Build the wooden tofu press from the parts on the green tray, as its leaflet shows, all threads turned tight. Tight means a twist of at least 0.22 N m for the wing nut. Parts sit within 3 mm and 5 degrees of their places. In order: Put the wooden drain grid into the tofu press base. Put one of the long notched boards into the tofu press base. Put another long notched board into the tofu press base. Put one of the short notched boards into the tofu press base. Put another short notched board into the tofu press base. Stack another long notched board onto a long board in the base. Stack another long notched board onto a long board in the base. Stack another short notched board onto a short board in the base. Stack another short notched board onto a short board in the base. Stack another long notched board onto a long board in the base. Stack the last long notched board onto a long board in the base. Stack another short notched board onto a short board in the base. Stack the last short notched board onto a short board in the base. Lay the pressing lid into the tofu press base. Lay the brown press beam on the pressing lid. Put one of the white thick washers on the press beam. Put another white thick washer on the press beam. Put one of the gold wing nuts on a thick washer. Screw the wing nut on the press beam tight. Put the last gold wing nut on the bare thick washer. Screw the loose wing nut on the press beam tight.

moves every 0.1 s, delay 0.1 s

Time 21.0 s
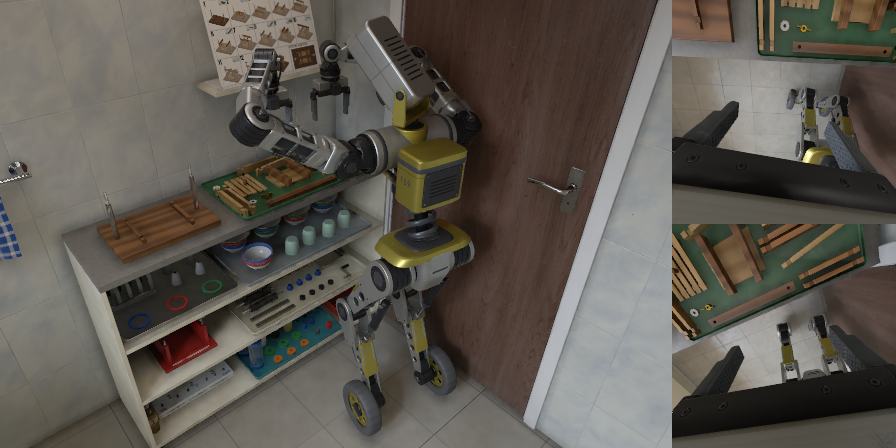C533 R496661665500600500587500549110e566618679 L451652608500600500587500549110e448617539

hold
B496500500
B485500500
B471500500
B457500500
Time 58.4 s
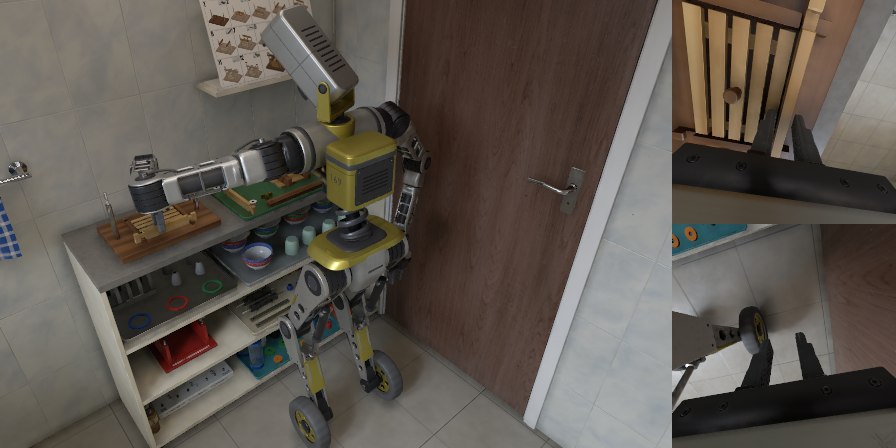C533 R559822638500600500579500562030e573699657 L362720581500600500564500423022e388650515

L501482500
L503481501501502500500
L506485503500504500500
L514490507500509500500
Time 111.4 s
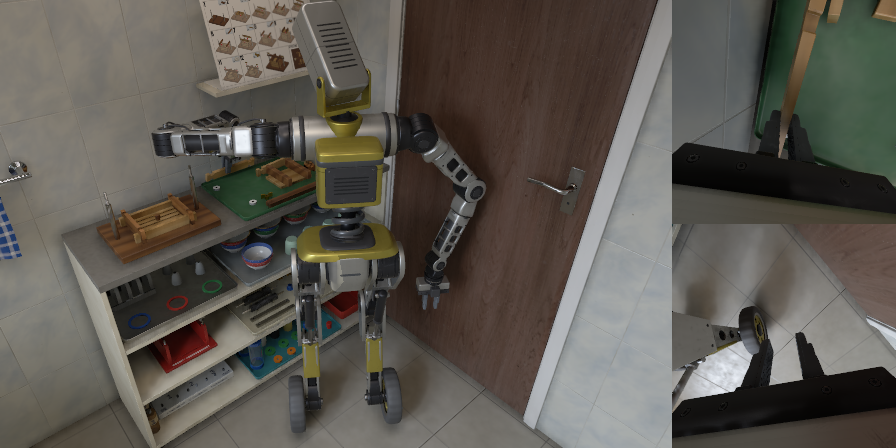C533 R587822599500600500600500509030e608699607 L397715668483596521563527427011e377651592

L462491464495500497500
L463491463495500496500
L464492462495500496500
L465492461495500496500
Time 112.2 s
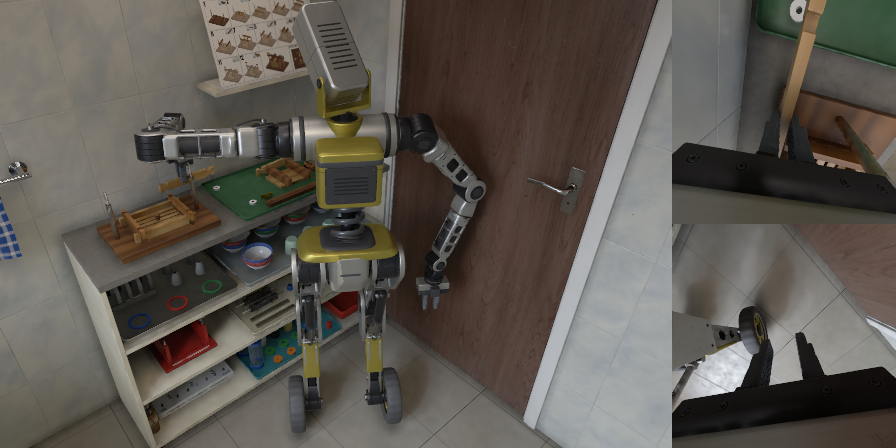C533 R587822599500600500600500509030e608699607 L366707635495600507565508425011e378640561

L468497458496500497500
L469497459497500498500
L471496461498500499500
L475496467
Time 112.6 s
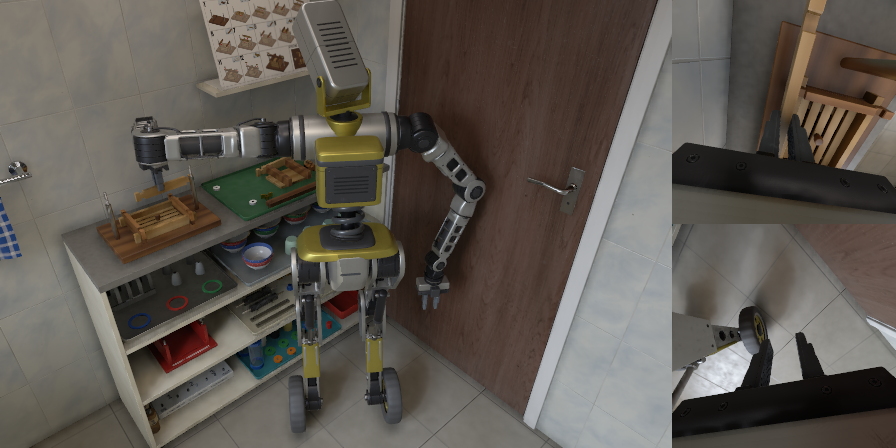C533 R587822599500600500600500509030e608699607 L354705619500600501565501424011e381637551

L481498475500501500500
L488503484
L493506492
L497505497
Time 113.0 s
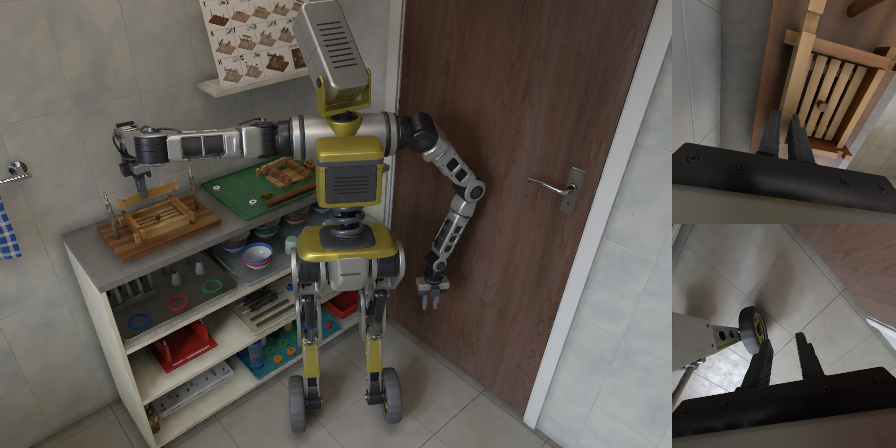C533 R587822599500600500600500509030e608699607 L344705605500600500564500424011e383635547

hold
hold
hold
L500502500
L500506500
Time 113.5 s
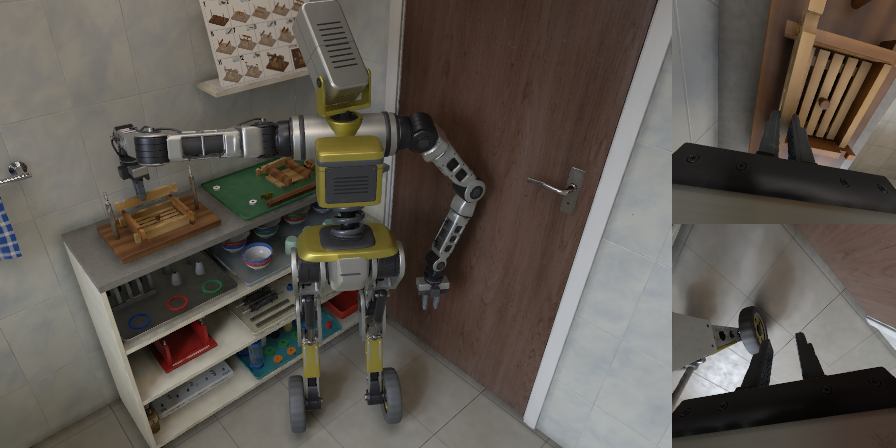C533 R587822599500600500600500509030e608699607 L343706604500600500565500424011e383635546

L501508501
L500509501
L500508500
L500507500
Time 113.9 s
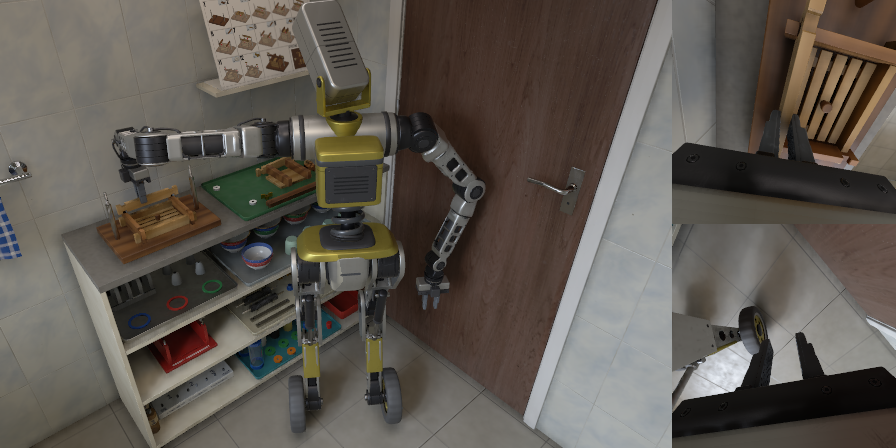C533 R587822599500600500600500509030e608699607 L343709605500600500565500424011e383636547

L500506500
L500505500
L500506500
hold
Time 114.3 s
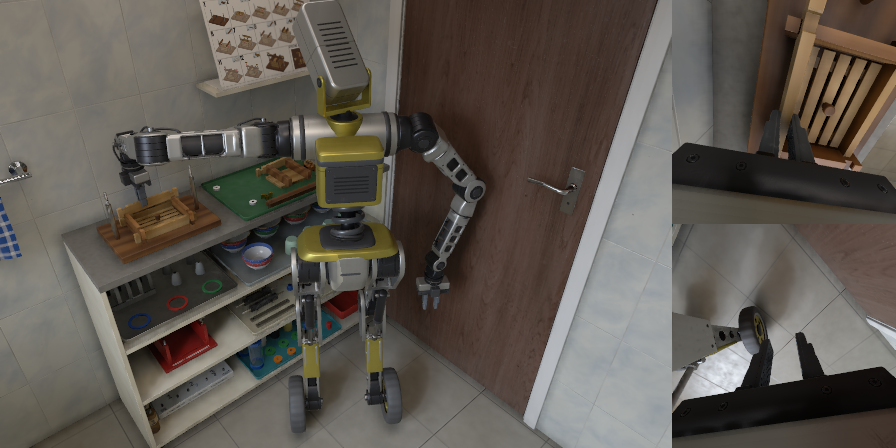C533 R587822599500600500600500509030e608699607 L343712604501600501565500424011e383636548

L500504500
hold
hold
L501503500499501500500
L501502500
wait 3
L500501499
L500501500499500500500
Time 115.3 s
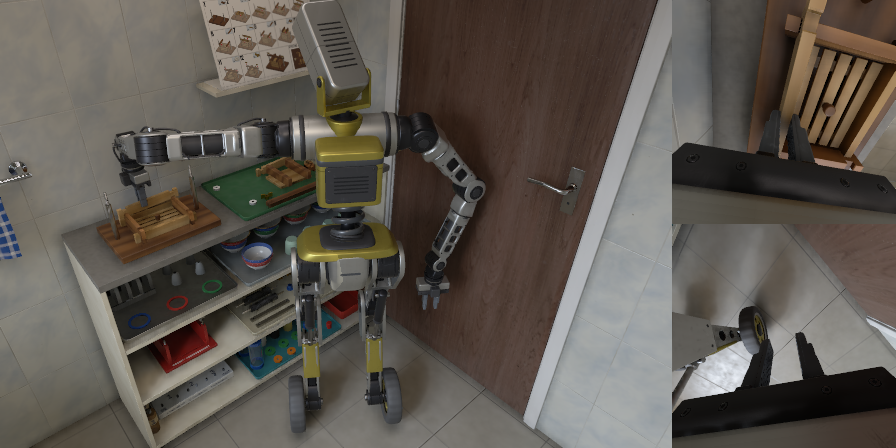C533 R587822599500600500600500509030e608699607 L343712604500600501564500424011e383636548

L499501500499499500500
L500501501500498500500
hold
hold
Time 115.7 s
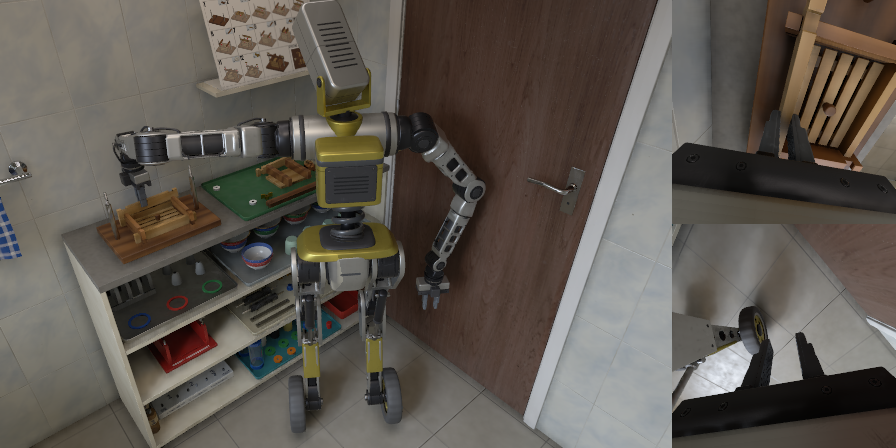C533 R587822599500600500600500509030e608699607 L343712604500600499565500424011e382636548

L501501501500500500500
L501501501500501500500
L500500500
L500501500501501499500
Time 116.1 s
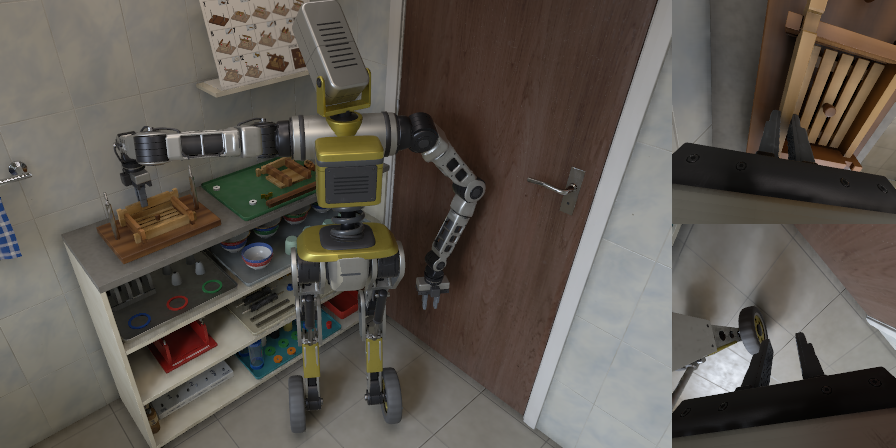C533 R587822599500600500600500509030e608699607 L343712604499600499565500424011e383636548

hold
L500502500
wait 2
L501502500
L502501500500501499500
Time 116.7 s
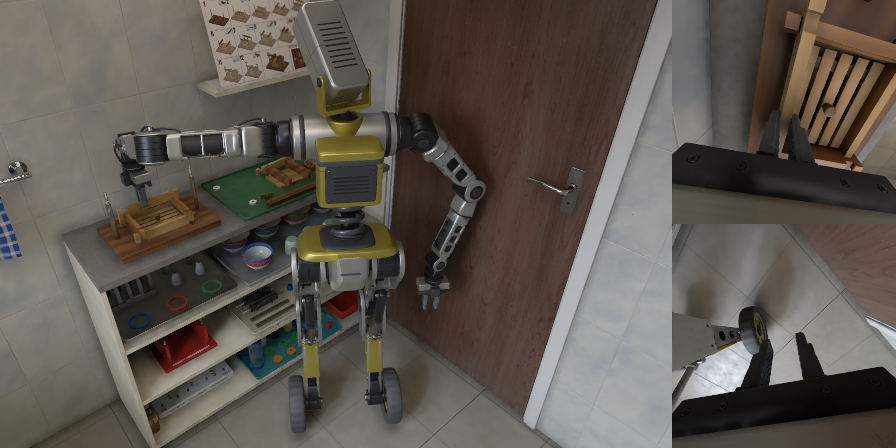C533 R587822599500600500600500509030e608699607 L343712604500600499565500424011e383636548

L501501500500502499500
L501501499501502499500
L500501499
L499501499500499500500
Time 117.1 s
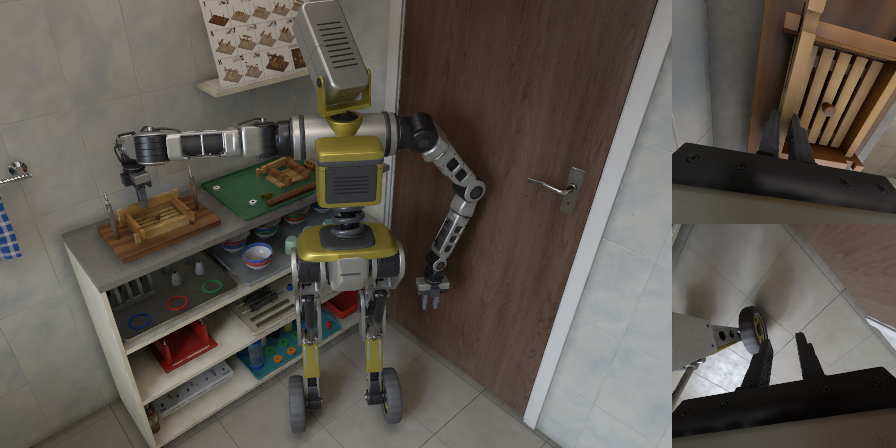C533 R587822599500600500600500509030e608699607 L343712604500600500563500422011e383636548

L498501500500498500500
L498501501500497499500e500504500
L499500502
L500500502501498500500
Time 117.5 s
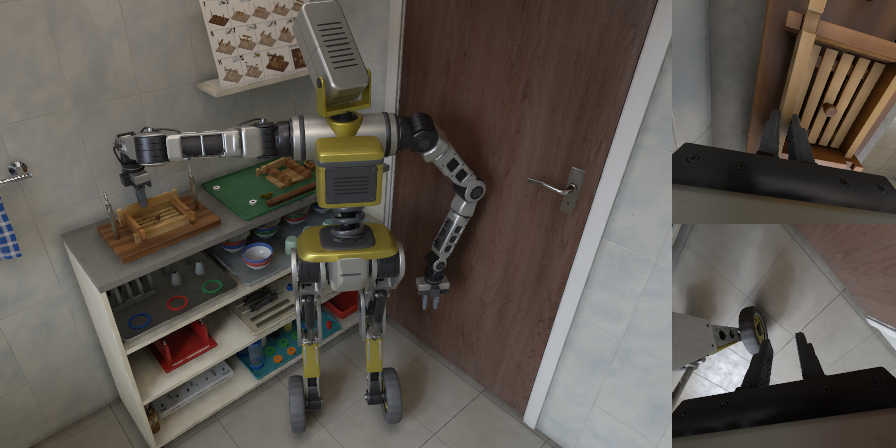C533 R587822599500600500600500509030e608699607 L343713604500600499565499424011e383636548

L501500502501499500500
L501500502501500500500
L501500501500501500500
L500500500
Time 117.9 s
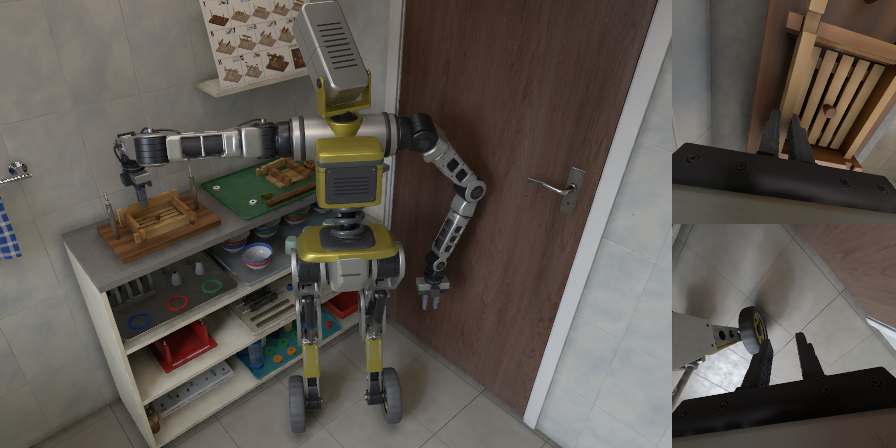C533 R587822599500600500600500509030e608699607 L343713605500600500565500424011e383637548

L500501499500501500500
hold
hold
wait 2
L500501500501500499511
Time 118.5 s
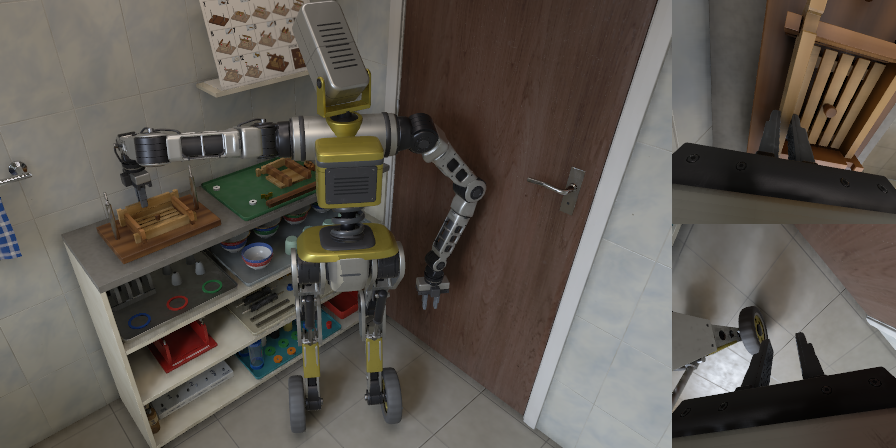C533 R587822599500600500600500509030e608699607 L343713605499600499565500424011e383637548

hold
hold
hold
hold
hold
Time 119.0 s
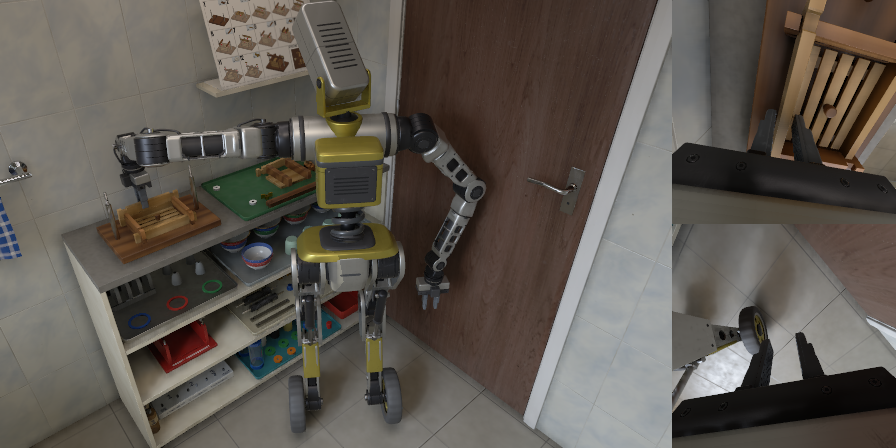C533 R587822599500600500600500509030e608699607 L343713604500600500565500424022e383637548

L500491500
L500483500
L502482502
L505486506
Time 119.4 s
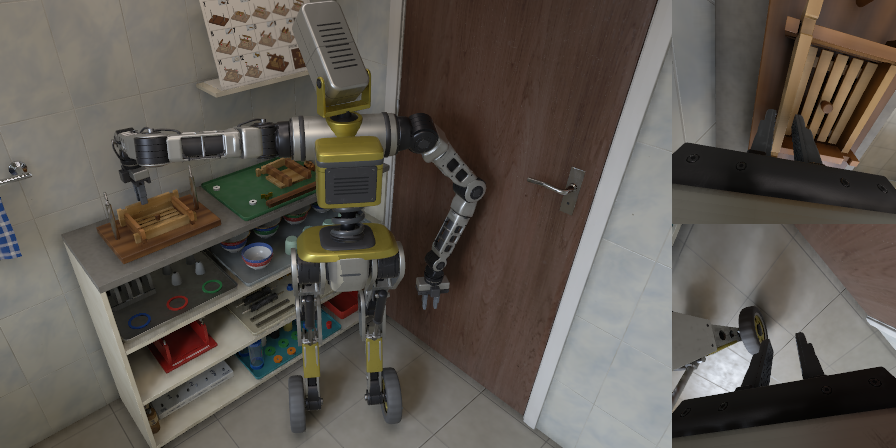C533 R587822599500600500600500509030e608699607 L343708605500600500565500424022e383636547

L511492514
L519496523499499500500
L526499532499498500500
L532502538500497500500
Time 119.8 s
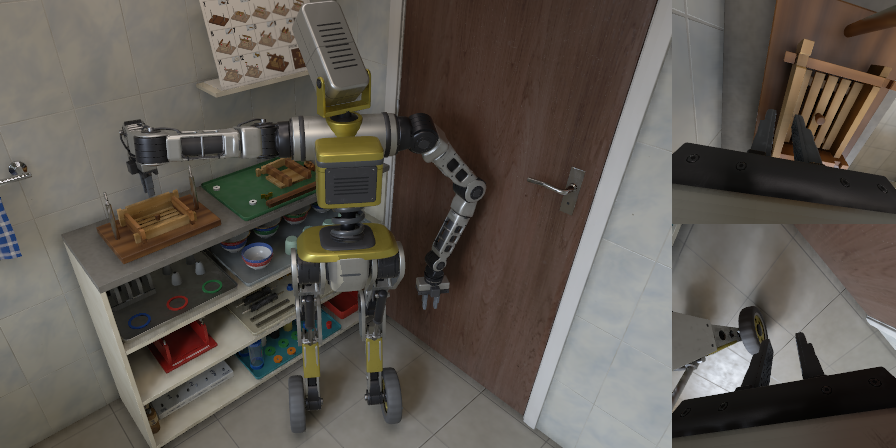C533 R587822599500600500600500509030e608699607 L349705612500600500565500424022e382636549

L535503540500497500500
L537503540500497500500
L538505539500497500500
L539507537500497500500
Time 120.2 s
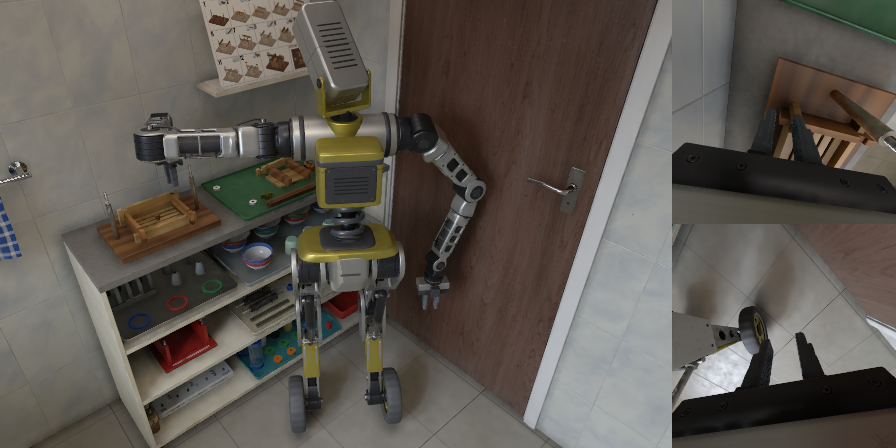C533 R587822599500600500600500509030e608699607 L362706628500600500568500427022e379639558

L540510536501497500500
L540513535
L540513535500499499500
L540512535
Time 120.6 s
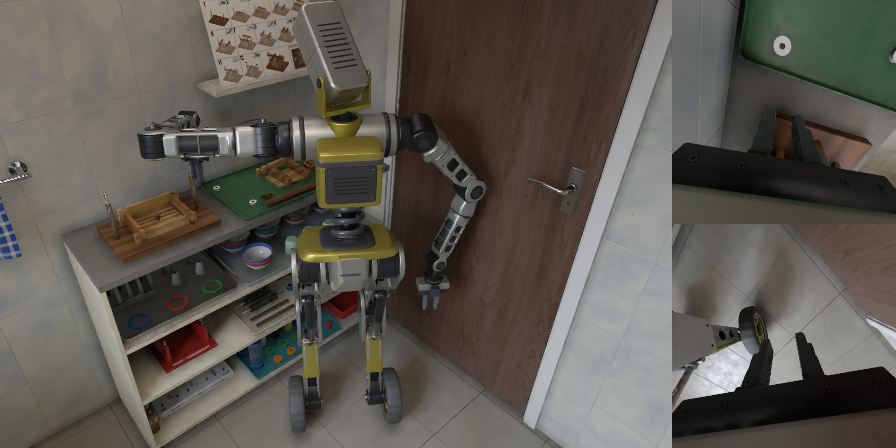C533 R587822599500600500600500509030e608699607 L382711645500600500571500430022e376644572

L540510536
L540508536e506512545
L541505536
L541503536
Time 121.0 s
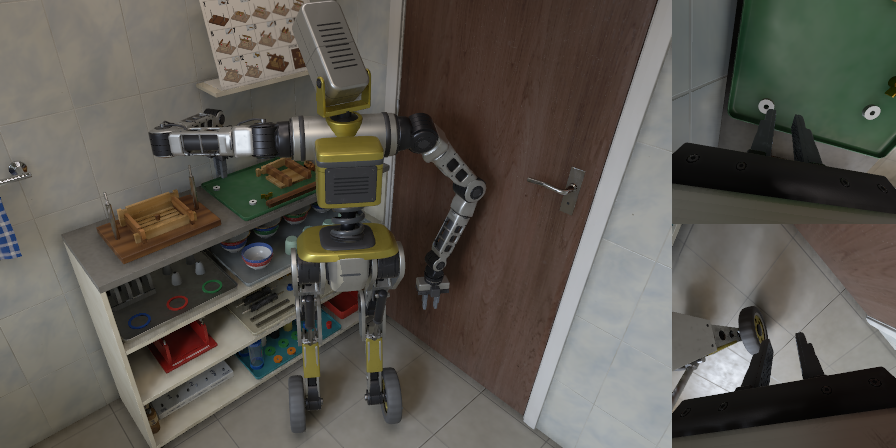C533 R587822599500600500600500509030e608699607 L399715661500600499571499430022e377650591

L542503534
L543502534
L542500535
L541499536
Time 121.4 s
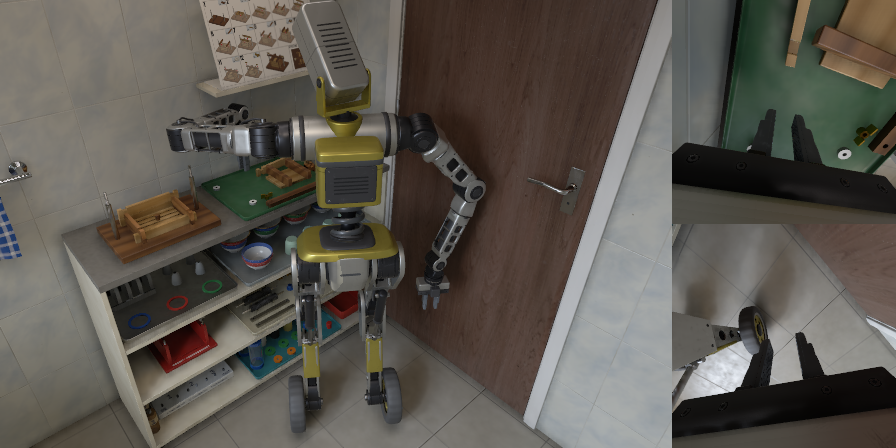C533 R587822599500600500600500509030e608699607 L415716675500600499571499430022e383655610

L538497538
L535497539
L529498536501499500500
L523500531e528498527
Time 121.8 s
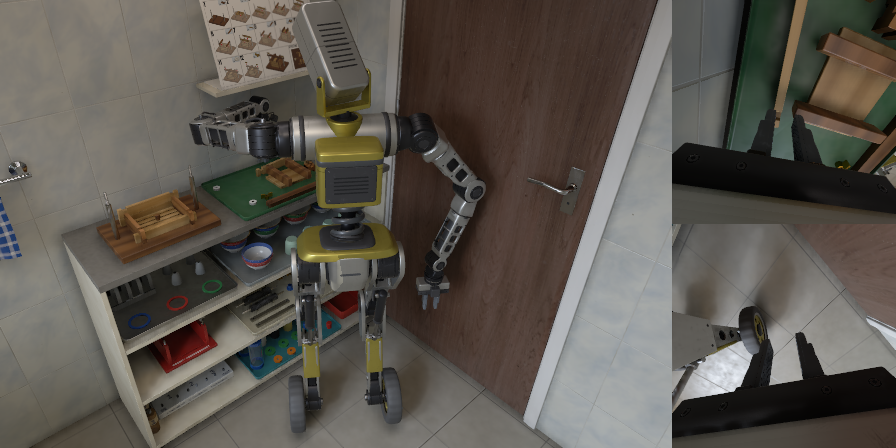C533 R587822599500600500600500509030e608699607 L432715691500600499571499430022e396658629

L515504521
L508507512
L502505505
L500502501500499500500
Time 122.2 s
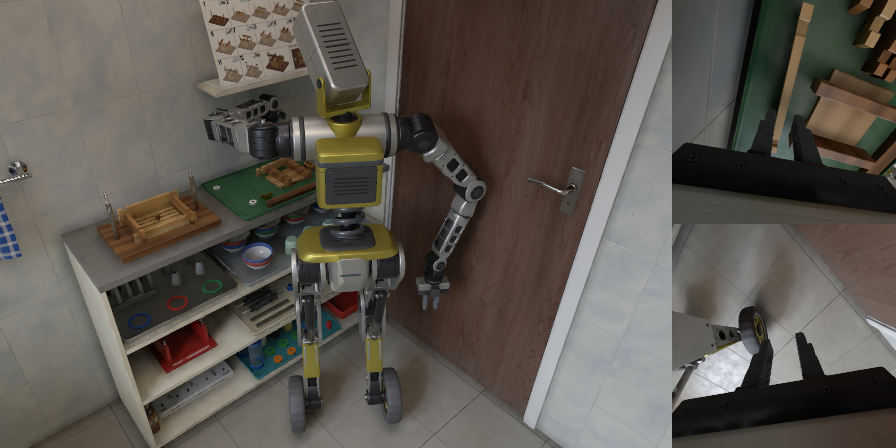C533 R587822599500600500600500509030e608699608 L439716701500600500572500431022e406658637

L500500500
L500500500500500500500
L500501500
L499504500
L499507500
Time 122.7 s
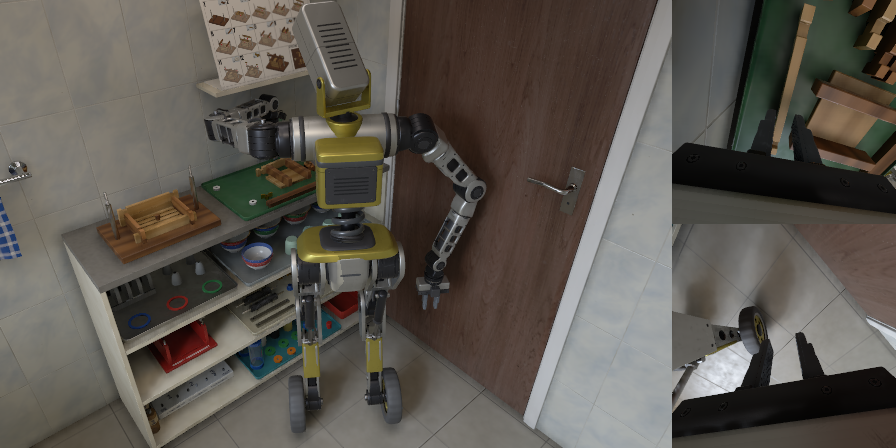C533 R587822599500600500600500509030e608699608 L439717701500600500572500431022e406658637

L499508500
L500507499
L500509499
L500511500
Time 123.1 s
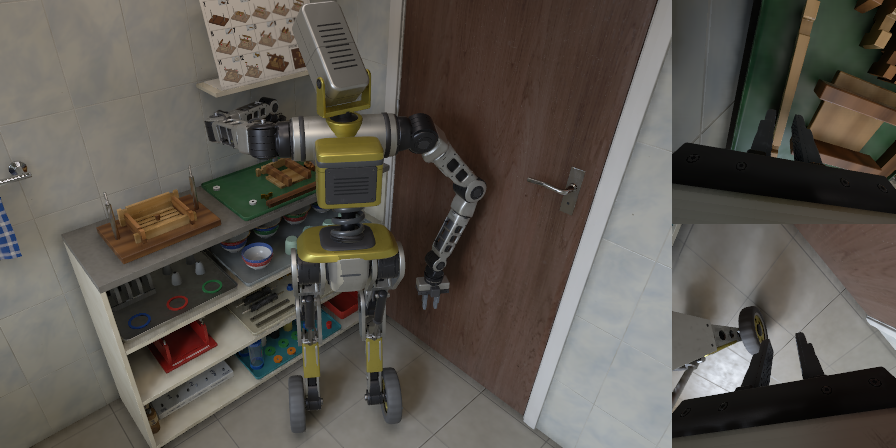C533 R587822599500600500600500509030e608699607 L439720701500600500572500431022e406660637

L500511500
L500509500
L500507500
L501505500
